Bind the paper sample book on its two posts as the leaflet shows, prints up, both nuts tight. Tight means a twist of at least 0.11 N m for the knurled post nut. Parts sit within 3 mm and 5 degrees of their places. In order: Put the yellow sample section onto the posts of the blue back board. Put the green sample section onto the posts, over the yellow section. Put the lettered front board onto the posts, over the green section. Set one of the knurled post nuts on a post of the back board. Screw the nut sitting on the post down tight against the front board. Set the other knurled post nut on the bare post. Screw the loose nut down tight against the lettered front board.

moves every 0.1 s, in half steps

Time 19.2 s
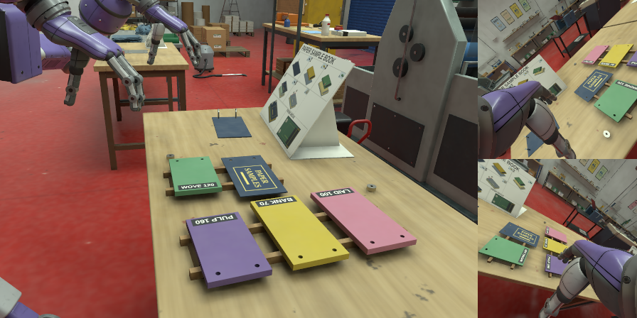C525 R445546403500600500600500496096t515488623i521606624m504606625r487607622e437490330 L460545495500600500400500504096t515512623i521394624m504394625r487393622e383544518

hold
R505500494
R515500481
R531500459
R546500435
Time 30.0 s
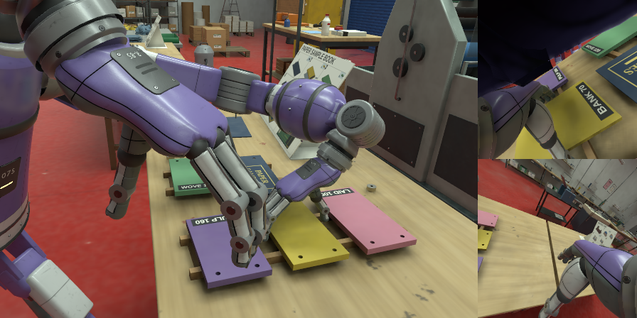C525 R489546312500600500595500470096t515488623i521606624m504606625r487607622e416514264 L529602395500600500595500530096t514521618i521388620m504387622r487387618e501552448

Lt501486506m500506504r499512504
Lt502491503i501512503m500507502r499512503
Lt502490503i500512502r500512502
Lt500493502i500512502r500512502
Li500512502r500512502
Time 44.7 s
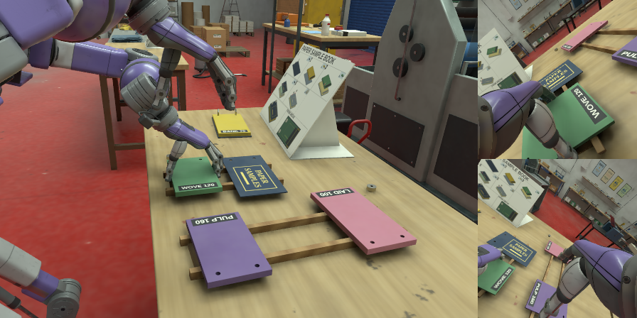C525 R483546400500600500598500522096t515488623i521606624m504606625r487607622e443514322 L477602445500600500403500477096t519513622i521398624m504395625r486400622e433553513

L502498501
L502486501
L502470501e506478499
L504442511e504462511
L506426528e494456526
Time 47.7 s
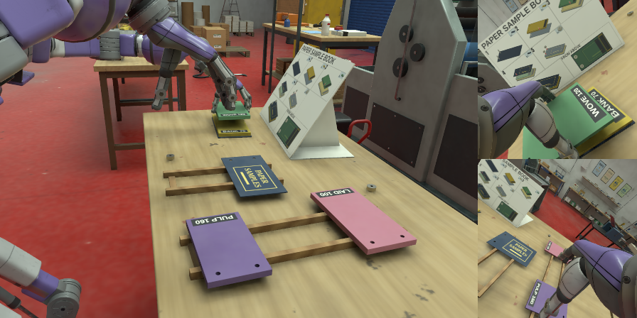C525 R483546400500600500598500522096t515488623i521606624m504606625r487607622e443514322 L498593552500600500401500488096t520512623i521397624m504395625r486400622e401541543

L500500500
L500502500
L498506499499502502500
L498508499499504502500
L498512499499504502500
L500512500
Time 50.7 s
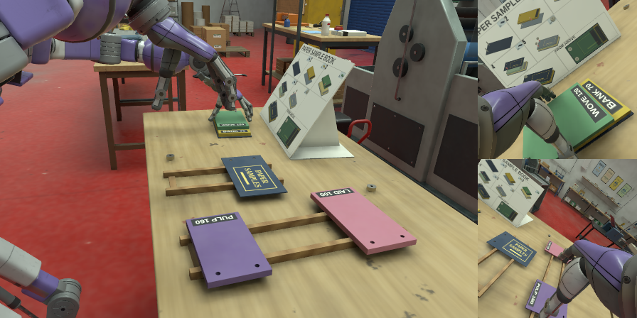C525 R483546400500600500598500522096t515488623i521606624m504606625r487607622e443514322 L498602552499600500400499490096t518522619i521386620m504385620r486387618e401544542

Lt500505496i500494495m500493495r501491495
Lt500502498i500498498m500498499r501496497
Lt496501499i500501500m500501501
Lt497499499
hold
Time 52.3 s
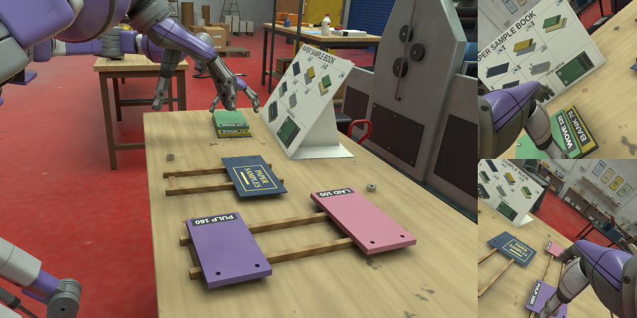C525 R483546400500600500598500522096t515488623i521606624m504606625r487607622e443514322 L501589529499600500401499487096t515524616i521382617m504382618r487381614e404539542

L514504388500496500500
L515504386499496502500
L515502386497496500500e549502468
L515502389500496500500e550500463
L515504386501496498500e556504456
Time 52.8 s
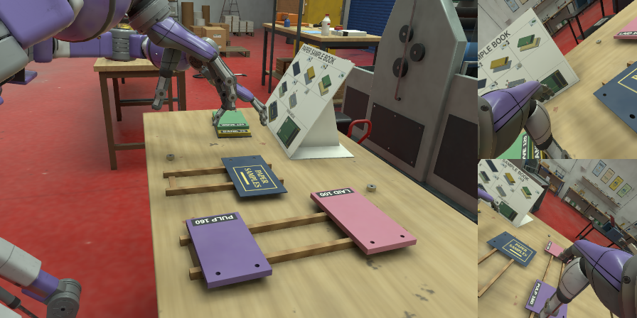C525 R483546400500600500598500522096t515488623i521606624m504606625r487607622e443514322 L505590499499600500401499483096t515524616i521382617m504382618r487381614e416540534

L514506388500496500500e556508450
L515504389500496500500e556506443
L515502389500496500500e557504436
L514504388500496500500e557506430
L514504388500496500500e553506425
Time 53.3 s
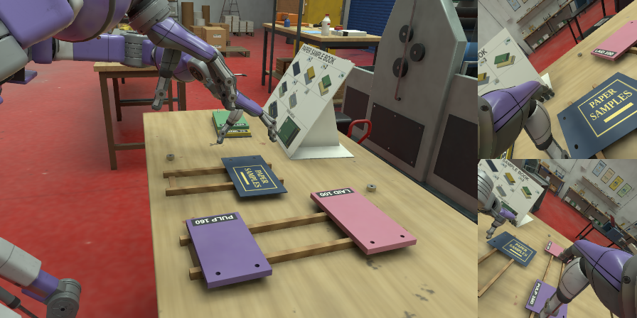C525 R483546400500600500598500522096t515488623i521606624m504606625r487607622e443514322 L510591469499600500402499479096t515524616i521382617m504382618r487381614e432542518

L513504395500496500500e547504422
L512502412e537502432
L509502438e523502452
L505500468498498499500
hold
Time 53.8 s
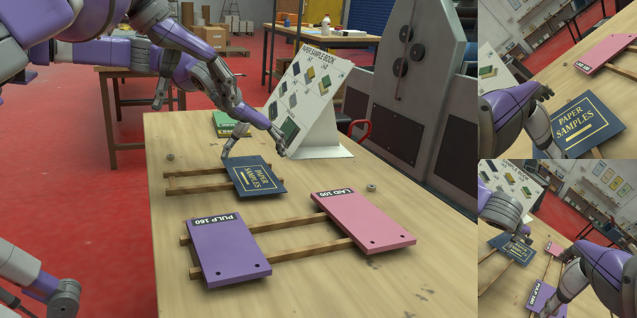C525 R483546400500600500598500522096t515488623i521606624m504606625r487607622e443514322 L513591449500600500403500477096t515524616i521382617m504382618r487381614e441543503

L500500497500500500500
hold
hold
L499514502
L499528502
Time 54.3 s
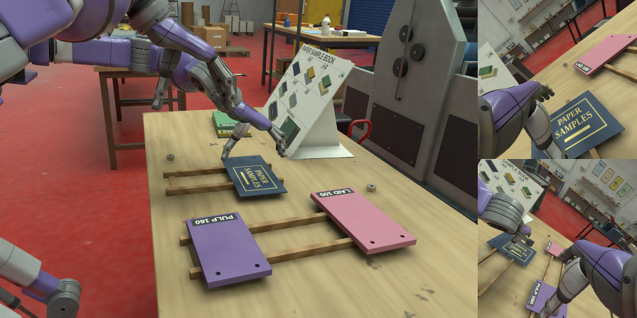C525 R483546400500600500598500522096t515488623i521606624m504606625r487607622e443514322 L513592448500600500403500477096t515524616i521382617m504382618r487381614e441543502

L499544502
L500550500
L498546499
L500534500
L499520502
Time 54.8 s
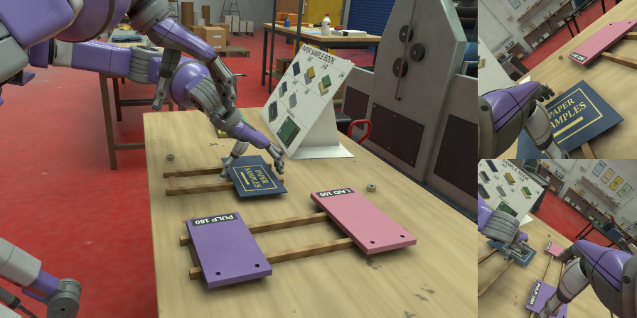C525 R483546400500600500598500522096t515488623i521606624m504606625r487607622e443514322 L512603449499600500403499477096t515524616i521382617m504382618r487381614e440549502

hold
L500500500
hold
Lt493500501i500504503m500504504r499504504
Lt494493504i500511504r499512504
Lt495485507i501512505m500504504r499512504
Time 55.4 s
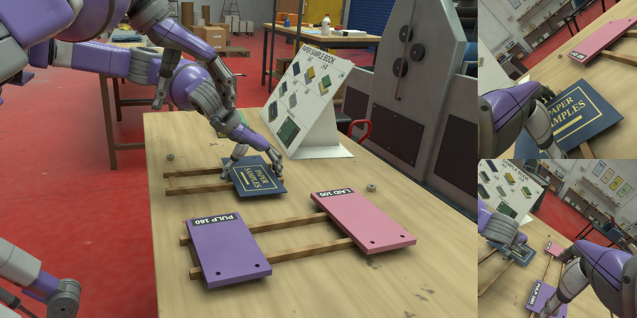C525 R483546400500600500598500522096t515488623i521606624m504606625r487607622e443514322 L512604449500600500403500477096t509521618i521389620m504385622r487389618e440550502

Lt492488504i501512504m500506504r499512504
Lt494487503i501512503m500507503r500512503
Lt490488502i500512503r500512502
Lt492485502i500512503r500511502
Lt495480503i500512502
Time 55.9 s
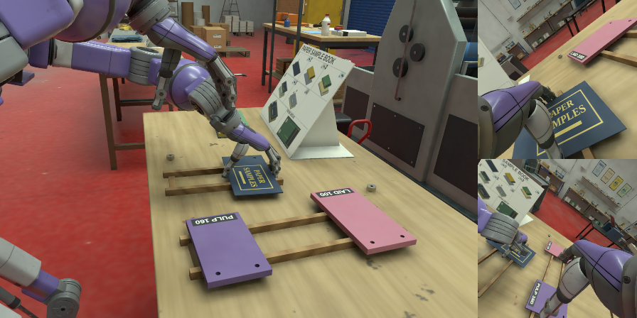C525 R483546400500600500598500522096t515488623i521606624m504606625r487607622e443514322 L512604449500600500403500477096t499517618i522398623m504392625r486395620e440550502

Lt500480505i500512502
Lt503482505
Lt503483505i499514503
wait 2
L500488500
L500472500e501482506
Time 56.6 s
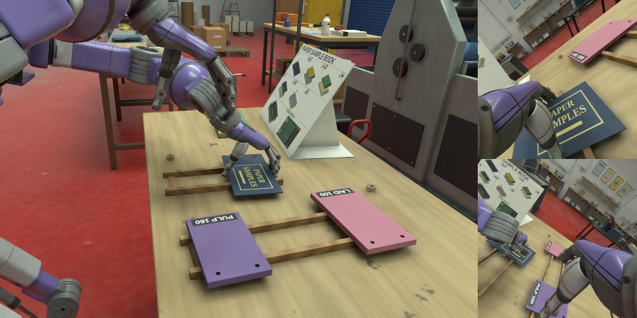C525 R483546400500600500598500522096t515488623i521606624m504606625r487607622e443514322 L512603449499600500403499477096t501517619i522398623m504392625r486395620e440550502

L501442506500500497500e504464511
L499424514
L494436546
L492460581
L490482602e459488573
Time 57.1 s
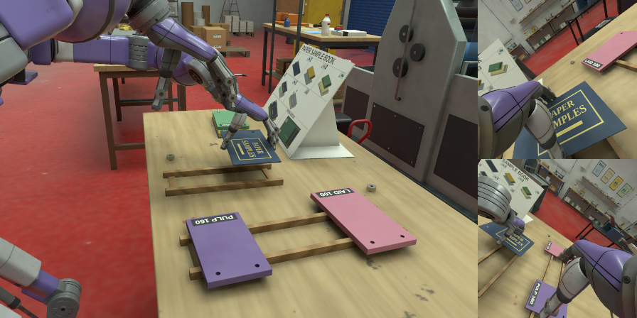C525 R483546400500600500598500522096t515488623i521606624m504606625r487607622e443514322 L511588461501600500403501477096t501517619i522398624m504392625r486396620e437542510

L489494606e454488573
L487500605
L487502605
L487500605
L488500604502500501500
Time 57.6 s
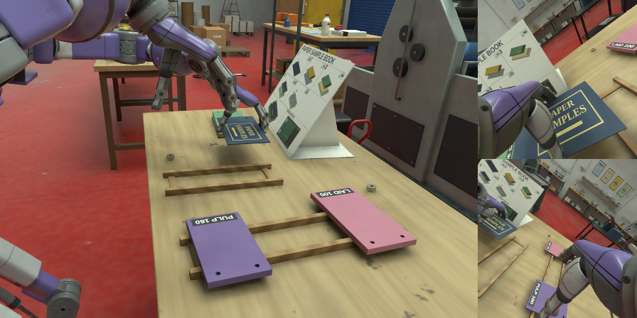C525 R483546400500600500598500522096t515488623i521606624m504606625r487607622e443514322 L507588489501600500403500477096t501517619i522398624m504392625r486396620e423541528

L488500604e448492545
L489500606e448490543
L487500608e449492538
L487500605e451498532
L487498605e455496528
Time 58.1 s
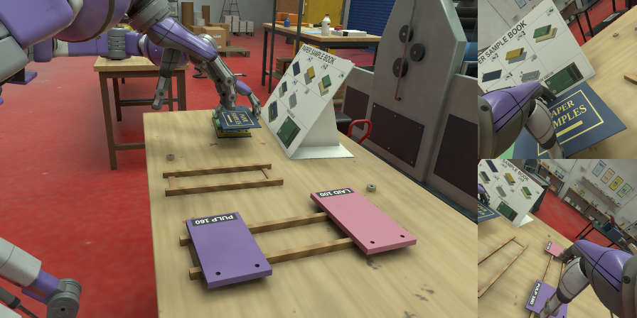C525 R483546400500600500598500522096t515488623i521606624m504606625r487607622e443514322 L503588517500600500403500477096t501517619i522398624m504392625r486396620e410539538

L488500604e458496523
L489500606e468496518
L488502601e470498515
L488514591501500498500e478502511
L491526575
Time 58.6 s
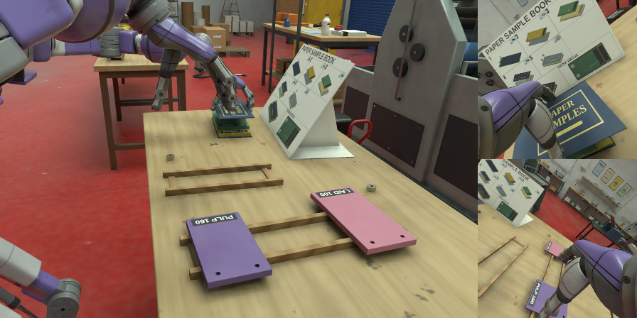C525 R483546400500600500598500522096t515488623i521606624m504606625r487607622e443514322 L500590543501600500403501478096t501517619i522398624m504392625r486396620e402539543

L496532543
L497530516
L499518502
hold
hold
hold
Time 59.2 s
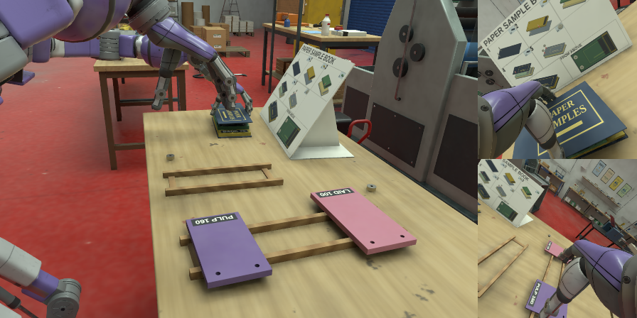C525 R483546400500600500598500522096t515488623i521606624m504606625r487607622e443514322 L500595547501600501403501477096t501517619i522398624m504392625r486396620e401541543

L501502498499502502500
L501504498
L501508498496502502500
L502510501496504502500
L502510501
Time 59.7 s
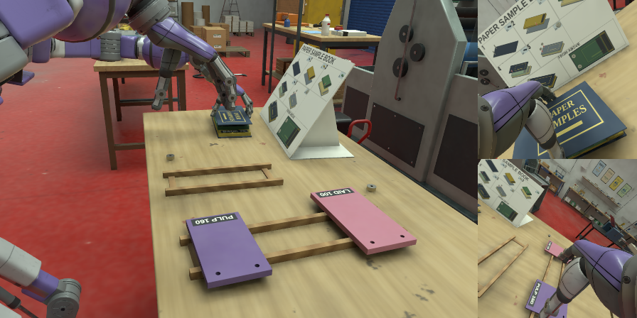C525 R483546400500600500598500522096t515488623i521606624m504606625r487607622e443514322 L500597547499600498402499480096t501517619i522398624m504392625r486396620e402542542

L501510498
L498512499
L498510499
L500506500
hold
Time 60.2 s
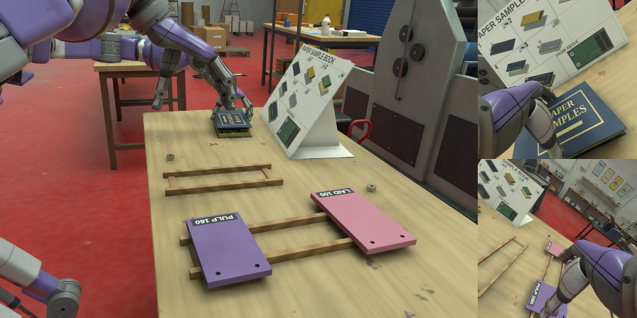C525 R483546400500600500598500522096t515488623i521606624m504606625r487607622e443514322 L500599547499600498402499480096t501517619i522398624m504392625r486396620e402543542

hold
hold
L499504502
L499508502
L499506502
hold
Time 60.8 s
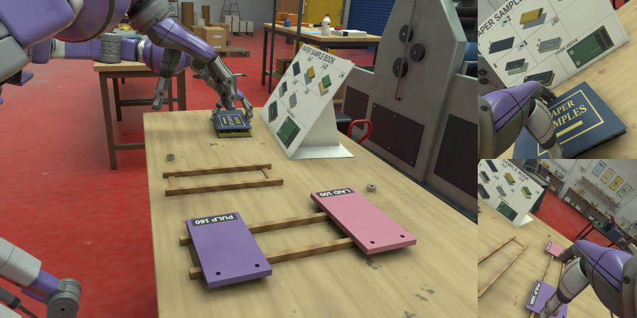C525 R483546400500600500598500522096t515488623i521606624m504606625r487607622e443514322 L500601547499600498402499480096t501517619i522398624m504392625r486396620e402543542

L500500500
hold
Lt500486504i500510502r500507501
Lt500495502i500503501r500502501
Lt500501500i500499500m500499500r500499500
Lt500501499i500499500m500498499r500498500
L500496500t500502499i500498500m500497499r500498500
L500484500t500502498i500498500m500497498r500497500
L500464500t502504497i500494499m500495496r500494499
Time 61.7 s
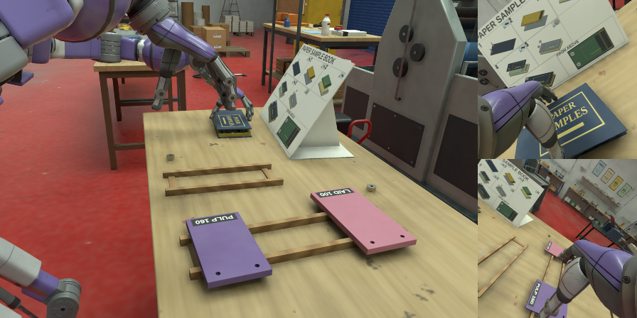C525 R483546400500600500598500522096t515488623i521606624m504606625r487607622e443514322 L500598547499600498402499480096t502521617i522395623m504389623r486392620e402543542

L500436500t505507497i499487494m500490493r501489495
L500408500t511507498i499487493
L500390500t509502500i499492495m500496498r501493495e502454504
L500384500t510499501r501497498
L500384500t504498501
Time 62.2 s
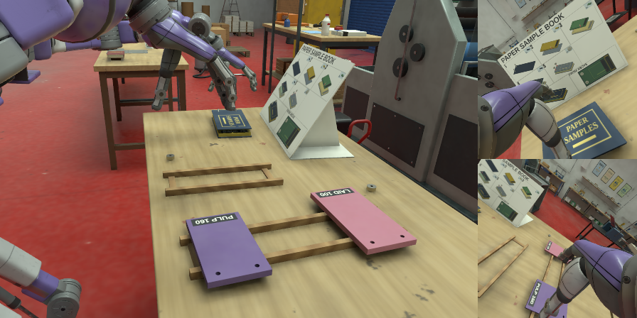C525 R483546400500600500598500522096t515488623i521606624m504606625r487607622e443514322 L500572547500600498402499480096t515526617i521382617m504381618r487381614e401534543

L500386500
L500386500t497499500
L501384498t500499500i500501500
L501392498e524450483
L501398498e522448479
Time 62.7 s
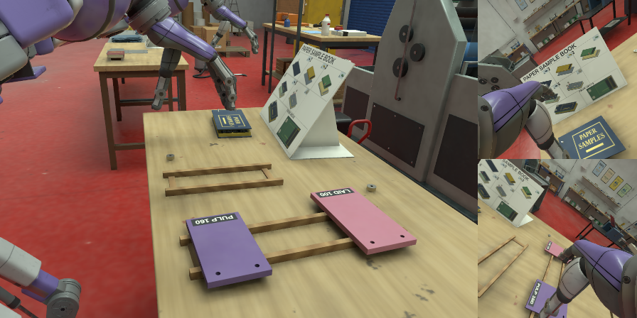C525 R483545400500600500598500522096t515488623i521606624m504606625r487607622e443513322 L500542547500600498402499480096t515524616i521383617m504381618r487381614e406523540

L502422501
L499452502
L500474500
hold
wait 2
L500500500
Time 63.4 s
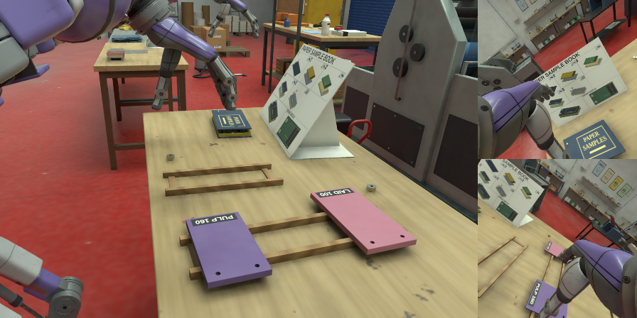C525 R483546400500600500598500522096t515488623i521606624m504606625r487607622e443514322 L500533547499600498402499480096t515524616i521383617m504381618r487381614e409517537

B501501497
B502504490
B503509478
B504515466
B506520455
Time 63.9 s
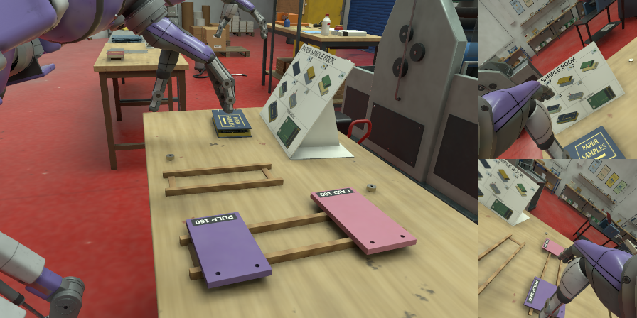C525 R482546397500600500599500516096t515488623i521606624m504606625r487607622e437514321 L507533542499600499401499486096t515524616i521383617m504381618r487381614e416517538

B508524446
B510527437
B511529431
B512532425
B513534422
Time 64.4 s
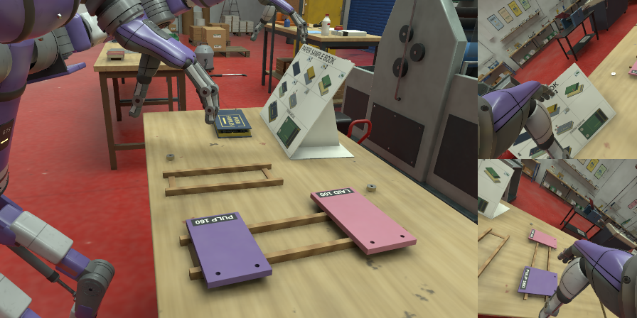C525 R475546385500600500600500493096t515488623i521606624m504606625r487607622e415514322 L534533520499600499400499509096t515524616i521383617m504381618r487381614e445517537

B513534421
B513533421
B513533421
B512532425
B510529433
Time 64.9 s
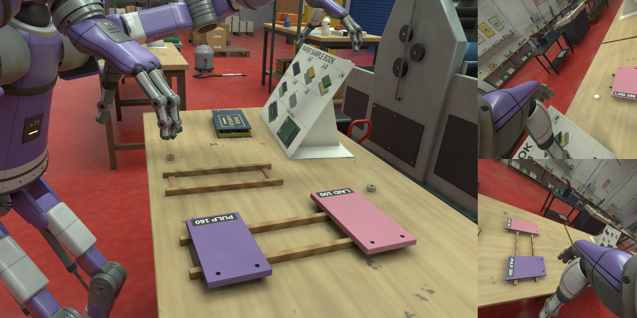C525 R465546373500600500593500464096t515488623i521606624m504606625r487607622e388514329 L560533485498600499407499538096t515524616i521383617m504381618r487381614e480517527

B509525441
B508522447
B507518457
B505514468
B503509480
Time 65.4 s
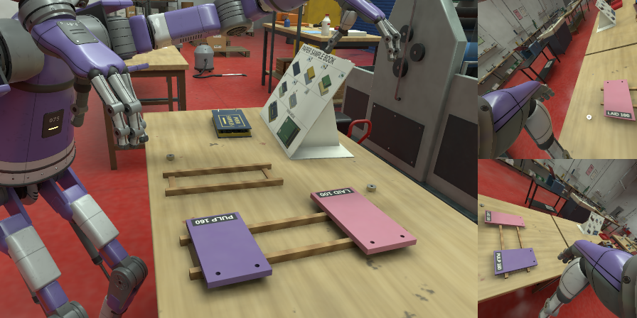C525 R456546367500600500585500448096t515488623i521606624m504606625r487607622e373514338 L571533460498600499416499554096t515524616i521383617m504381618r487381614e499517516

B501504491
hold
hold
hold
hold
hold
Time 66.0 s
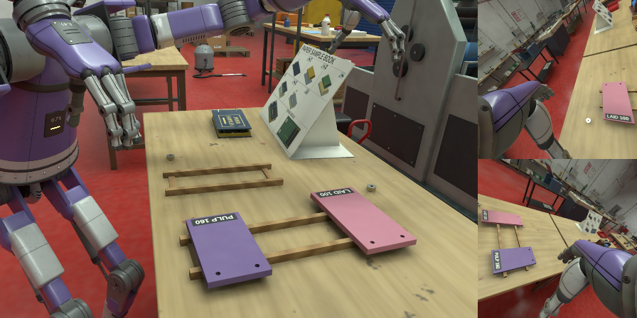C525 R455546366500600500585500447096t515488623i521606624m504606625r487607622e372514339 L571533458498600499416499555096t515524616i521383617m504381618r487381614e500517515

Lt500499501i500501501m500501500r500501500
Lt500496503i501504504m501503502r500519505
Lt502492505i502510506m502507504r500558495
Lt500490506i502511506m502510506r502573468
Lt500491504m502509505r503556450
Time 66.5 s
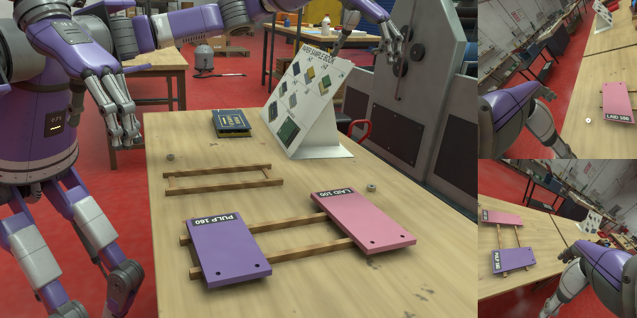C525 R455546366500600500585500447096t515488623i521606624m504606625r487607622e372514339 L571533458498600499416499555096t516516622i523392623m506390623r488449598e500517515

Lt499495502m501506503r503523461
hold
Lr500501493
Lt500495501i500504501m500501500r500500495
L502508498500498500500t500488501i500510501m500507500
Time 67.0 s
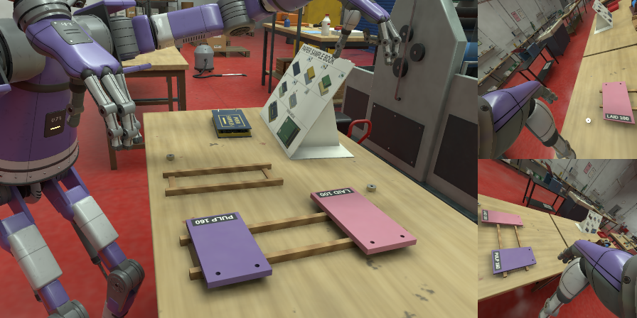C525 R455546366500600500585500447096t515488623i521606624m504606625r487607622e372514339 L571533458498600499416499555096t515510623i523397625m506394625r490460567e500517515

L503522494t500484501i500515501m500512500
L508548485500494500500t500486500i500513500m500512500
L514572476500488500500t500487500i500512500m500512500
L519592472500486500500t500486500i500512500m500512500
L519598468500486498500t500486500i500512500m500512500
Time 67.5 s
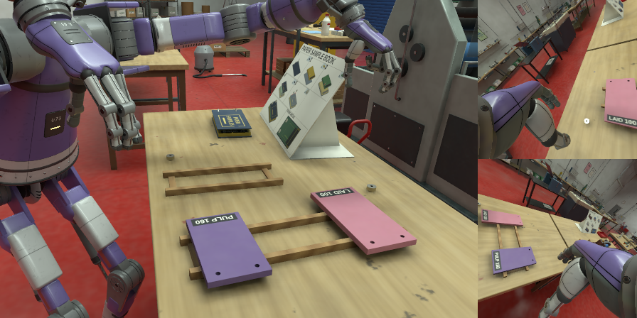C525 R455546366500600500585500447096t515488623i521606624m504606625r487607622e372514339 L574550453498600499412499547056t515487624i523418625m506413625r490460566e502523514

L519600468500486498500t500489500i500512500m500512500
L519602468500484498500t500497500i500505500m500512500e508534477
L519600470500484498500t500499500i500504500m500505500e507530473
L519600470502486498500t500499500m500505500
L519598470502486500500t500497500i500503500m500501500
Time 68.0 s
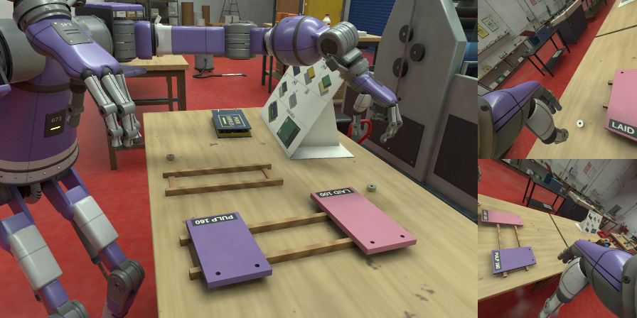C525 R455546366500600500585500447096t515488623i521606624m504606625r487607622e372514339 L580577445499600500406499535038t515480624i523427625m506426625r490460566e504533507

L519594470500486500500t500501500i500501500
L514574476500490498500t500498500i500502500m500502500
L508548485500494498500t499500500i501500500m500501500
L505522493500496498500
Li500499500
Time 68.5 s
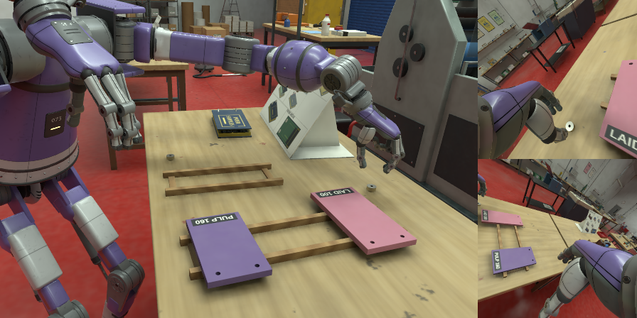C525 R455546366500600500585500447096t515488623i521606624m504606625r487607622e372514339 L582591440500600500404500528036t515479624i524428625m506428625r490460566e504540498

hold
hold
hold
L500514502
L502530502
L502546500
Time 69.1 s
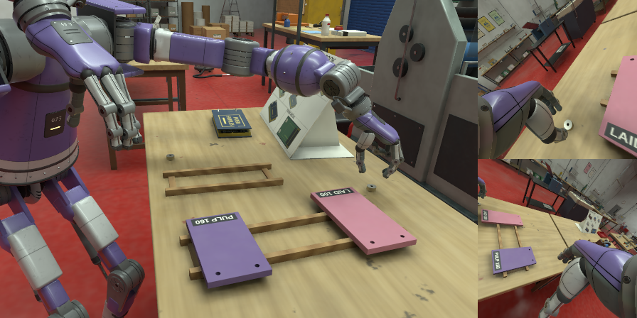C525 R455546366500600500585500447096t515488623i521606624m504606625r487607622e372514339 L583595440500600500404500528036t515479624i523428625m506428625r490460566e504542498

L500552500
L498548500
L500534500e497508494
L500518498
hold
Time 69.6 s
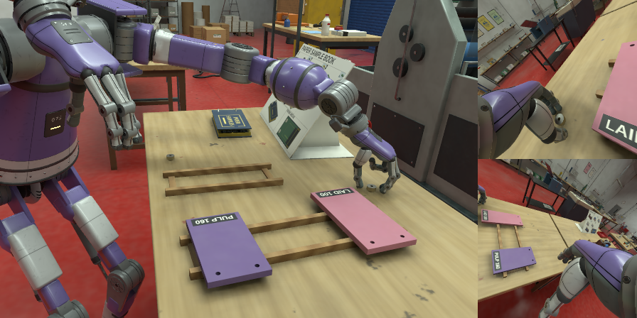C525 R455546366500600500585500447096t515488623i521606624m504606625r487607622e372514339 L583605440500600500404500528036t515479624i523428625m506428625r490460566e503545496

hold
hold
Lt500495500i500506500m500506500
Lt500489500i500511500m500511500
Lt500491500i500509500m500508500
Lt501488497i499506498m500505498r500500499
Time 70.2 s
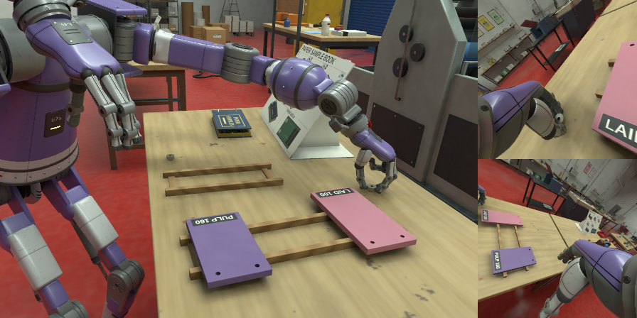C525 R455546366500600500585500447096t515488623i521606624m504606625r487607622e372514339 L583604440500600500404500528018t515470624i523437626m506437625r490460566e503545496

Lt503477492i499511496m499510495r500500497
Lt503474490i498513496m499512495
Li498514496r500500497
Lt502482493m500508497r500500497
Lt501485495i498513495m501505498
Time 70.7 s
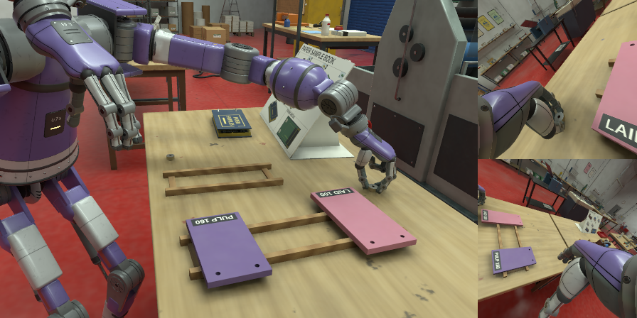C525 R455546366500600500585500447096t515488623i521606624m504606625r487607622e372514339 L583605440500600500404500528012t515465623i524437625m505441623r490460562e503545496

Lt501486495m501504498r500500497
Lt501487496i498511496m500503499r500500497
L500492500t501488496i498510497
L500478500t501489496i498509497m500503499r500499497
L498454502
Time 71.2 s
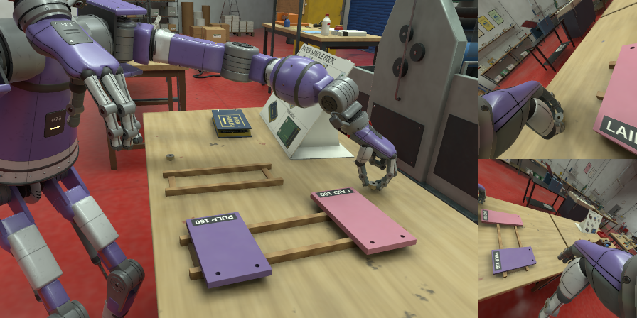C525 R455546366500600500585500447096t515488623i521606624m504606625r487607622e372514339 L583602440500600500404500528013t514467623i523437625m506440624r490459557e503545497

L494426505t501489497
L476424519500502502500t502487496i499510497m500504499r500499499
L446446542500508502500t502485496i499511497m500505499
L422472560500512500500t502484495m500505498r499498499e482484620
L411490568498512500500t502482494i498512496m500506497e473488622
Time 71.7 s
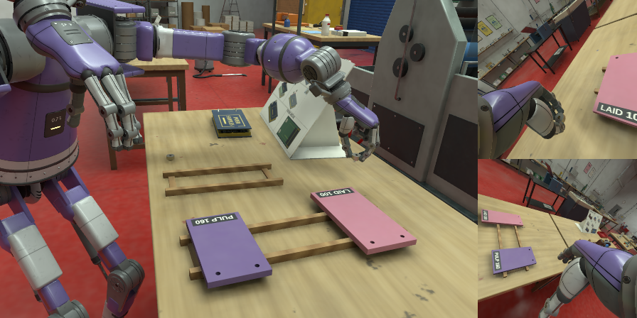C525 R455546366500600500585500447096t515488623i521606624m504606625r487607622e372514339 L570588449501600500406501534012t515466623i525438625m506440624r490457556e502538515

L409498568498512502500i497513496m500507497e464492612
L410500566500512502500e456492603
L408502566500512504500t502484495m500506498
L410500566500512504500t502485495i498512496m500505498
L412500565500514502500t502486496i498510497m500504499
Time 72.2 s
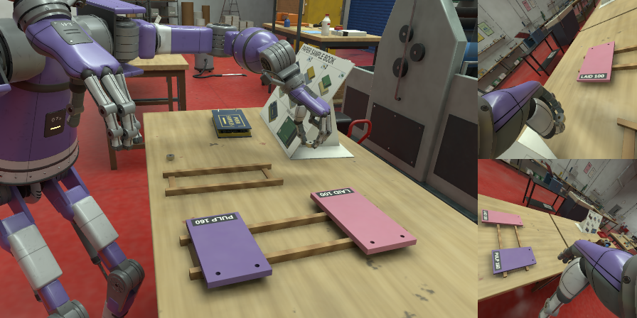C525 R455546366500600500585500447096t515488623i521606624m504606625r487607622e372514339 L546587467501600500410501544012t514467624i524438625m506441624r489457555e489536542

L416498563500512502500t502487496i498509497m500503499
L431500551500510502500t502489497
L451502535500508502500t502490497i498508497m500503499
L474502519t502491497m500502499
L489500507t501493498i499507498m500501499
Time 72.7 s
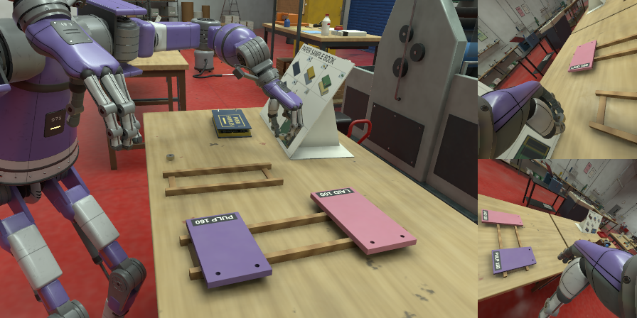C525 R455546366500600500585500447096t515488623i521606624m504606625r487607622e372514339 L533587477500600500413501550013t515467624i524438625m506440625r489457555e477534556

Lt501494499m501500500
L500500500500500502500t501492498m501501500
Lt501491498i498508498
Lm500502499
Lt501492498i499507498 B499501501
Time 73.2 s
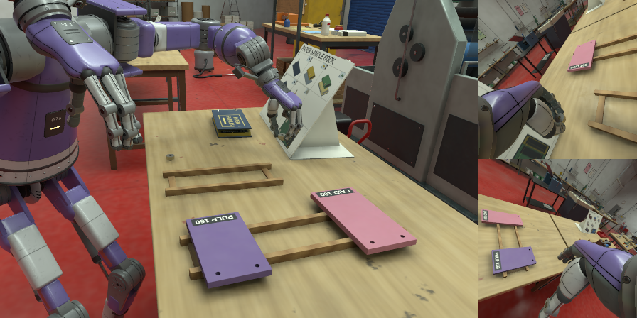C525 R455546366500600500585500447096t515488623i521606624m504606625r487607622e372514339 L532587477499600500413500550014t515468624i524438626m506440625r489457555e477533556

Lt501493498i499506498m500501499 B494505505
Lt501494498r500500501 B488511510
Lr500501501 B482518515
Lm500501500 B476523520
Lt502492498i499507498 B472527523
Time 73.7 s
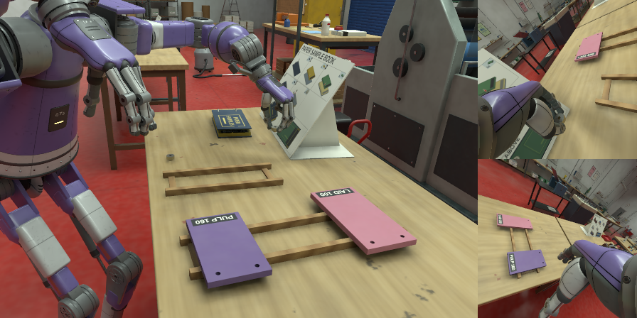C525 R458546381500600500587500451096t515488623i521606624m504606625r487607622e375514348 L529587496499600500411500545014t515468624i524438625m506440625r489457556e470533569

Lt502490498m500502500 B468531526
Lr500499500 B465533529
B463534531
Lt501492498 B463535530
Lt501494498i498506498m500501499 B464534529
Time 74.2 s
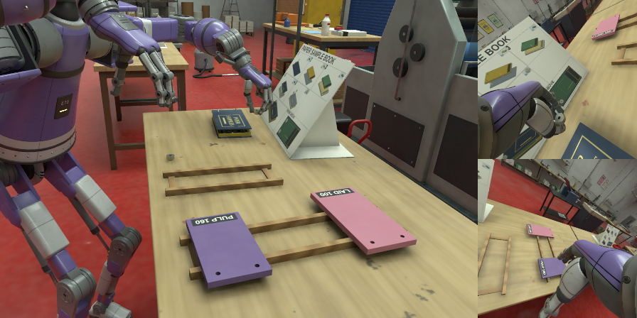C525 R459546415500600500592500461096t515488623i521606624m504606625r487607622e381514372 L517587536499600500406500535014t515468624i524438626m506440625r489457556e452533602

Lt501495498i498505498 B464533529
Lt501495499r500501501 B468529526
B472527524
Lt502490498i499507498m500502500 B477523520
Lt502489497 B483517515
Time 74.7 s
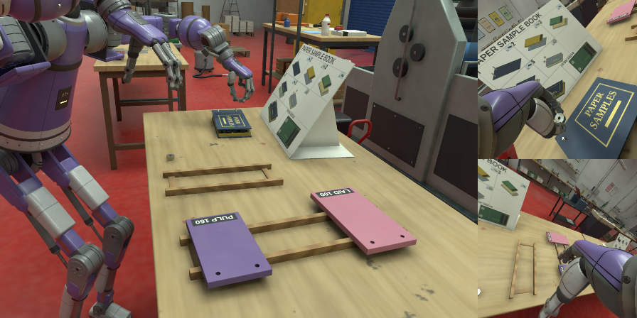C525 R457546442500600500595500469096t515488623i521606624m504606625r487607622e383514394 L505587568500600499404500527014t515468624i524438625m506440625r489458557e432533630

Lt501490497r500499499 B488511510
Lt501492497i499506498m500501499 B495505504
Lt501494498
hold
Lt501492498i499507498
